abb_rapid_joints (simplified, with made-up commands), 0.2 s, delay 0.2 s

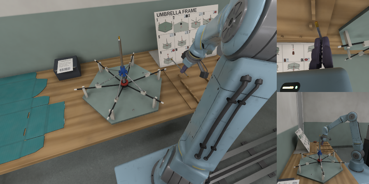R joints 52 10 18 116 -1 53 -75, 427 -215 849, 27 8 -96, -31 95 -1, 3. Torso joints 282. Base. Camera 14 159 1267, 63 -22 -75, -33 -95 0
MoveAbsJ [51.7,9.6,17.6,115.6,-0.6,53.4,-75.4], v10, fine, tool0;
g_MoveTo 2.7;
Set_torso [281.7];
Set_base [0.0,0.0,0.0];

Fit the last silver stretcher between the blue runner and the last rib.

MoveAbsJ [51.1,10.1,24.8,114.7,3.1,59.6,-98.6], v200, fine, tool0;
g_MoveTo 0.0;
Set_base [0.0,-0.2,0.0];
